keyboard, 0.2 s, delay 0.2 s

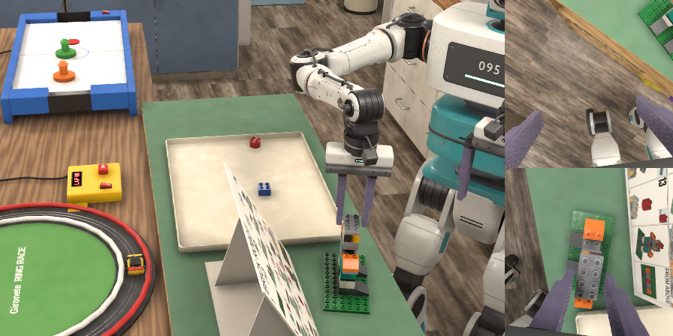R 227 871 1260, 0 100 -1, -100 0 9, 41. L 492 789 1196, 0 100 0, -80 0 60, 128. Base. Camera 1042, 1 51 86, 100 -2 0

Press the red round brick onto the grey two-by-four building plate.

R> a14 f2 w42 e1 z5
